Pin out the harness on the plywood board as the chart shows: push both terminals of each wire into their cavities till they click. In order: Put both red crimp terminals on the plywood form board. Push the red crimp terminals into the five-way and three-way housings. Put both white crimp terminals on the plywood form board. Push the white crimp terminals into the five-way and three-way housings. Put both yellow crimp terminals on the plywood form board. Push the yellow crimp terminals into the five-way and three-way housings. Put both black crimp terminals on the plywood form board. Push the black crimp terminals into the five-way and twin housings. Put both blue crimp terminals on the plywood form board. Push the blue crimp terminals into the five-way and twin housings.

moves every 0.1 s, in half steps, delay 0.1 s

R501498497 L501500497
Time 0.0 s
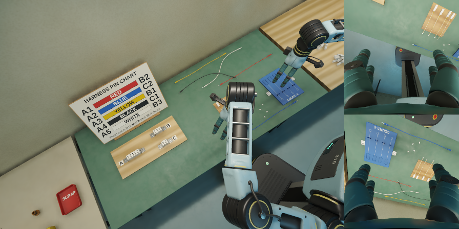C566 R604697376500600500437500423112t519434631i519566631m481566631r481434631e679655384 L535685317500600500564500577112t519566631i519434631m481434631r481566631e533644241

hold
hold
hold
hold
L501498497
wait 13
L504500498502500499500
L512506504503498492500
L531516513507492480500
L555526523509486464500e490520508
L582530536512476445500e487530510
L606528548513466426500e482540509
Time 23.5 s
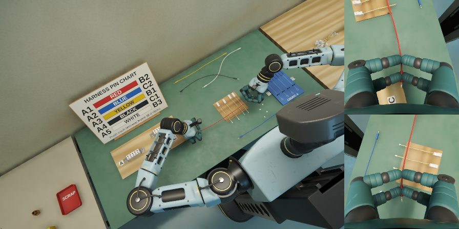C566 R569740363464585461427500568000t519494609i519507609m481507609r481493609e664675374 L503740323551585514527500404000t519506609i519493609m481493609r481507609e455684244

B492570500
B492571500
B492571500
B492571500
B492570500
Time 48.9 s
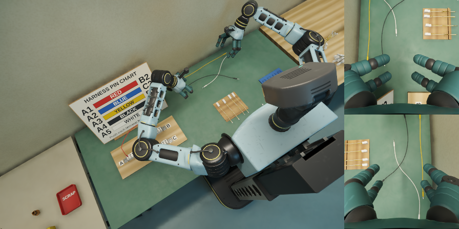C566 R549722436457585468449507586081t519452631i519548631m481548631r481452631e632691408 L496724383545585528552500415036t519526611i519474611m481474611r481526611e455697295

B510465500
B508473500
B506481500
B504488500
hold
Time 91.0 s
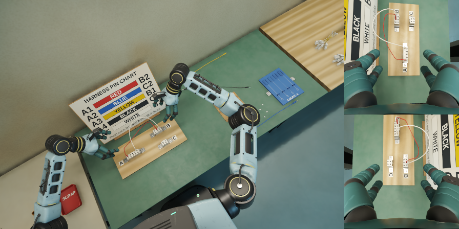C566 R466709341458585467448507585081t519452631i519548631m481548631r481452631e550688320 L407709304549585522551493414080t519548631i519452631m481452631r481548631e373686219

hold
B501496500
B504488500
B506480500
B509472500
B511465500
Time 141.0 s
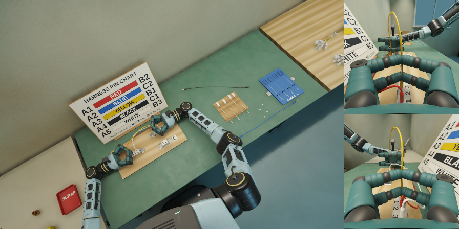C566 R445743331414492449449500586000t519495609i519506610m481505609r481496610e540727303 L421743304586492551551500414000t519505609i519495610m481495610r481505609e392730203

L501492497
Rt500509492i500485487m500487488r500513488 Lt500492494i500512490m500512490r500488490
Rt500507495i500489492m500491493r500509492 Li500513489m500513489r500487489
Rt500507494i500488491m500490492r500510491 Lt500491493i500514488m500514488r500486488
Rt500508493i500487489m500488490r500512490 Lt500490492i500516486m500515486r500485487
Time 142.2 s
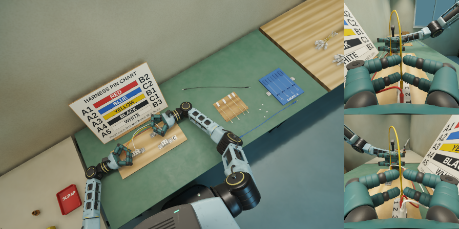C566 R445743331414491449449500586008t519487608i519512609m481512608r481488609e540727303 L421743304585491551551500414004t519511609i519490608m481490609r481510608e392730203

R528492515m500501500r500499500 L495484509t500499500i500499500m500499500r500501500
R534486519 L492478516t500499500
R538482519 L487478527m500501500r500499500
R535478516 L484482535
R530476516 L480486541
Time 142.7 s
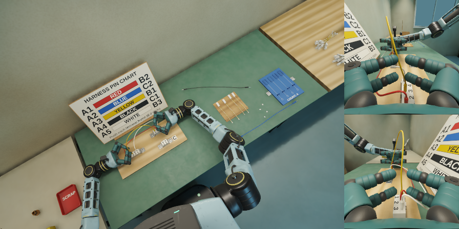C566 R449741334414491449449500586015t519484609i519516609m481516609r481484609e543726304 L420740306586492551551500414009t519513609i519487609m481487609r481513609e391729205

R527476513 L478492541
R519480510 L480496536
R515484505 L485498528t500503500i500497500m500497500r500503500
L492498516
Lm500497500
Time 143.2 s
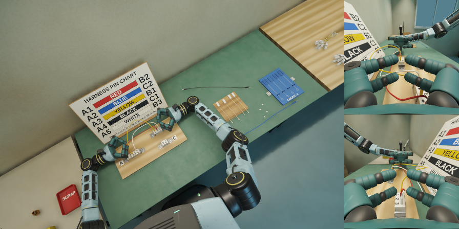C566 R454737337414491449449500586015t519484609i519516609m481516609r481484609e546725305 L416738314586491551551499414010t519513609i519487609m481487609r481513609e392727214

L499498503
R504496498 L497496497
R518488508 L480488489
R535476518 L462476475e476484484
R550460527503502492500 L442460463497502508500
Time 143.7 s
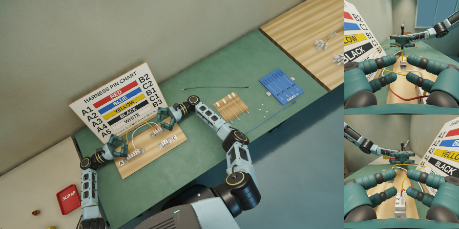C566 R455736337414491449449500586015t519484609i519516609m481516609r481484609e547724305 L415738315586492551551500414015t519516609i519484609m481484609r481516609e392726215

R556446527508504482500 L432448456492504518500
R551440520512506471500 L436440455488506529500
R545438510515508464500 L446436457483506537500
R536438498518510458500 L458436461481508542500
R531438485519510456500 L466438464479508545500
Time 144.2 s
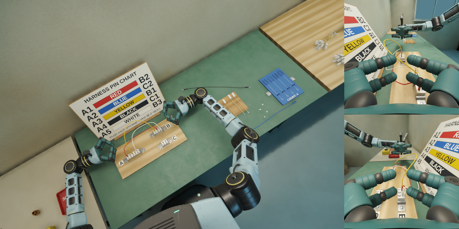C566 R464728342413505452452502588015t519484609i519516609m481516609r481484609e558718307 L403729307587505549549501413015t519516609i519484609m481484609r481516609e383719209

R528442469520512453500 L476440467479510545500
R527446455520512453500 L485444467479508545500
R528454437520512453500 L495450465478508546500
R529460423520510453500t500494500i500506500m500506500r500494500 L501456465478508548500t500506500i500494500m500494500r500506500
R529470408520510453500t500489502i500511502m500510502r500490502 L510468466478508548500t500511502i500489502m500490502r500511502
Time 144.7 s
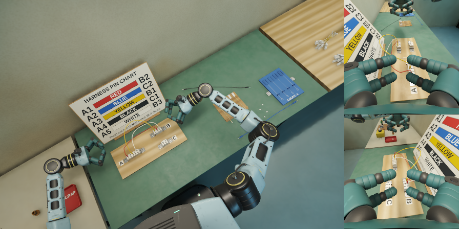C566 R470718337416538461460504591015t519484609i519516609m481516609r481484609e573705307 L399719301583537542544502410015t519516609i519484609m481484609r481516609e375706205

R530482399518510454500 L516478465480510547500e482450499
R530496393518510454500r500494501 L519492466479508545500m500494501r500506501
R529510391518510454500 L521504466479508545500t500502500
R525526397520510453500i500501500 L520522470478508546500i500499500
R522540411519510456500m500501500 L519536473478508546500
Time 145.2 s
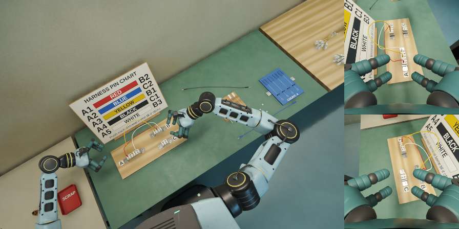C566 R475715318430566474468503595036t519473611i519526611m481525611r481474611e584691304 L401716294569566530538502408036t519526611i519474611m481474611r481526611e371697203

R517544437516508461500 L514542481482508540500
R510540461513506469500 L510538487486506529500
R505526481 L506526493492504518500
R503514490504502490500 L502514495496502510500
hold
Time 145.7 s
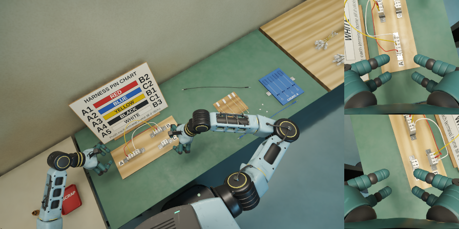C566 R479723307447584485474500597037t519473611i519526611m481526611r481474611e582691305 L403723291552584519534500406037t519527611i519474611m481474611r481526611e371695206

hold
hold
hold
hold
B502496498
B505488496
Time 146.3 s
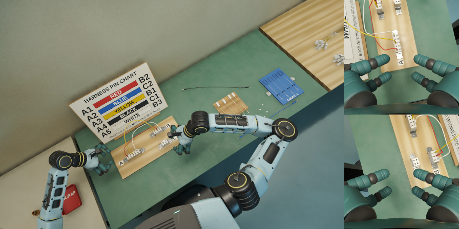C566 R479724306449585486474500597037t519473611i519526611m481526611r481474611e582692305 L403724290550585518533500406037t519527611i519474611m481474611r481526611e371695206

B509479492
B513471489
B517463486
B520456484
B522450481
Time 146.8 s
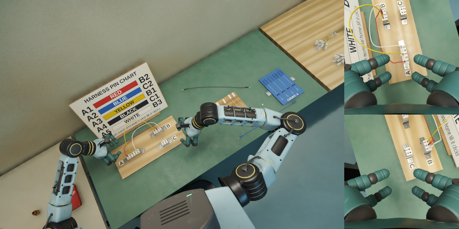C566 R489724318449585488477500597037t519473611i519526611m481526611r481474611e593692313 L413724304550585516530500405037t519527611i519474611m481474611r481526611e379695221

B524444479
B526440477
B527437476
B528435475
B528434475
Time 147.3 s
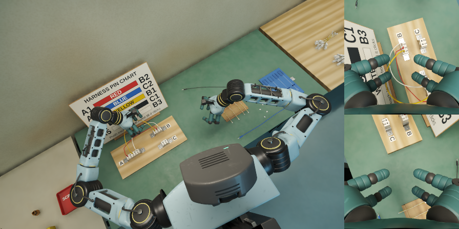C566 R518724344448585492485500599037t519473611i519526611m481526611r481474611e620692332 L440724336551585512523500403037t519527611i519474611m481474611r481526611e399695256

B528435475
B527437476
B526440477
B524443479
B522448481
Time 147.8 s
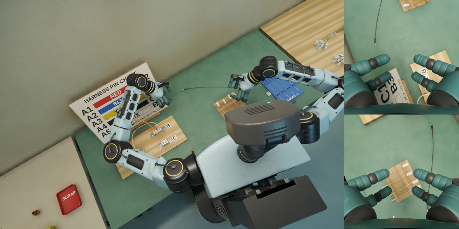C566 R552724371447585497494500600037t519473611i519526611m481526611r481474611e653692349 L475724370552585507514500401037t519527611i519474611m481474611r481526611e426695294

B520455483
B517462485
B514470488
B510478492
B506486495
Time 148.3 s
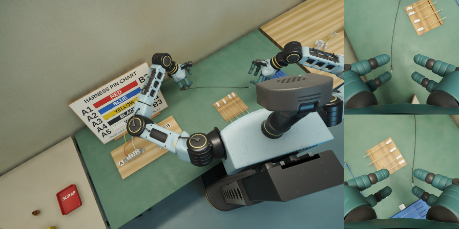C566 R577724388447585500500500600037t519473611i519526611m481526611r481474611e675692360 L499724392552585504508500400037t519527611i519474611m481474611r481526611e446695318

hold
hold
hold
hold
hold
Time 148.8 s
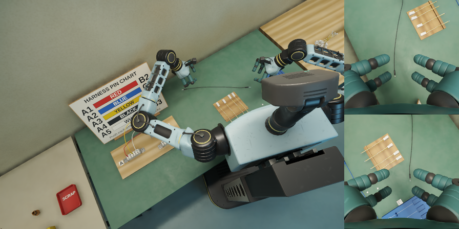C566 R580724389447585500501500600037t519473611i519526611m481526611r481474611e679692361 L502724394553585504507500400037t519527611i519474611m481474611r481526611e449695321

hold
hold
hold
R497502499 L497502499
R493514509 L494514507
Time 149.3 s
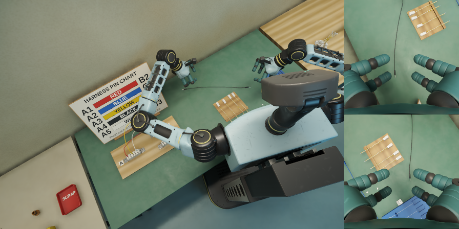C566 R580724390447585500501500600037t519473611i519526611m481526611r481474611e679692361 L503724394553585504507500400037t519527611i519474611m481474611r481526611e449695322

R487532521 L488532518
R481558532 L480558530
R475580538 L476580536500498500500
R475596538500498500500 L475598534
R479604532 L477604529
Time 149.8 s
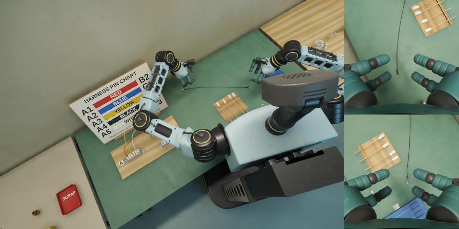C566 R577731394447585500501501600037t519473611i519526611m481526611r481474611e676697364 L500731398553585504507500400037t519527611i519474611m481474611r481526611e451697323

R486592523 L484594519
R492576512 L491574510
R497548503 L497548503
hold
hold
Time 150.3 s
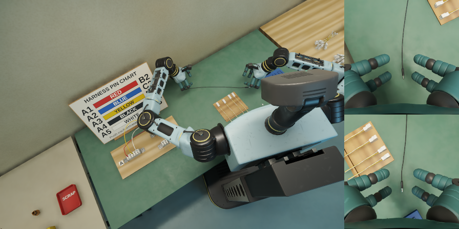C566 R574748399447585499500501600037t519473611i519526611m481526611r481474611e672704365 L497748402553585504508499400037t519527611i519474611m481474611r481526611e454703325

R501502497502500499500
hold
hold
R499508498t500504498i500496498m500496498r500504498 L499506498500498500500t500496498i500504498m500504498r500496498
R499516498t500510498i500490498m500490498r500510498 L498516496500496500500t500490498i500510498m500510498r500490498
R497530499t500510499r500510499 L498528494500494500500t500490499i500510499m500510499r500490499
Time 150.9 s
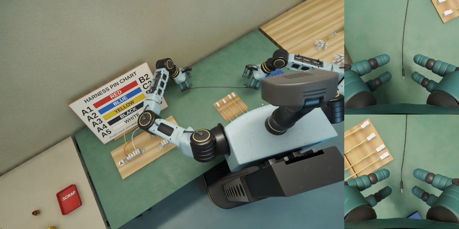C566 R574749399447585500500500600035t519474611i519526611m481526611r481474610e672704364 L497749403553585504508500400035t519526610i519474611m481474610r481526610e454703325

R497538499t500502499i500498499m500498499r500504499 L500538494500494500500t500498499i500503499m500503499r500497499
R497544499500498500500t500504497i500493496m500493496r500509496 L500542494500492500500t500495497i500508496m500508496r500492496
R498546496t500502499i500497499m500497499r500503499 L498546494500492500500t500498499i500503499m500503499r500497499
R498548496t500506497i500492496m500492496r500507496 L498548496500490500500t500494497i500507496m500507496r500493496
R498546496503498501500t500501502i500499502m500500502r500499502 L498546496502490499500t500501502i500499502m500499502r500501502
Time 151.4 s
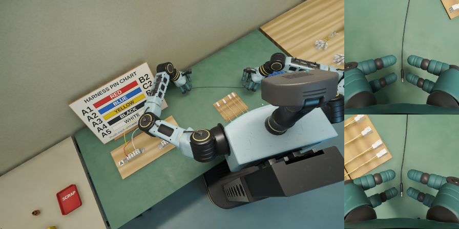C566 R574756399447585499499500600016t519484607i519516607m481516607r481486607e671707364 L497756402553585506512500401014t519516607i519485607m481485607r481515607e454706323

R499540498t500501500i500498500m500498500r500503500 L501540497502492499500t500499500i500503499m500503499r500497499
R501532497t500499502i500502503m500502503r500497503 L501530497502494499500t500501502i500498502m500498502r500502502e501504497
R501520497500498500500 L501520497500496500500m500498502r500502502
L499510498i500498502
Rm500501500
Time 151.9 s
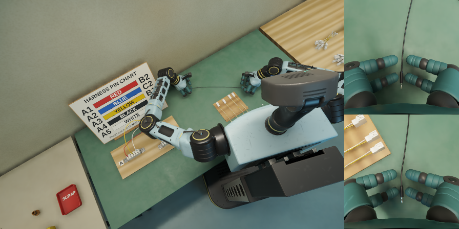C566 R573764398447585499498500600013t519485609i519514609m481514609r481486609e670709363 L497764402553585509517500402012t519515609i519486608m481486608r481514608e455708322

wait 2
R500500500m500501501r500498501 L499498498
R500496500t500505500i500495500m500496501r500504501 L499496498t500495500i500505500m500504501r500496501
hold
Rt500505500i500495500m500496501 Lt500495500i500505500m500505500r500495500
Rt500505500i500495500m500495500r500505500 Lt500495500i500505500m500505500r500495500
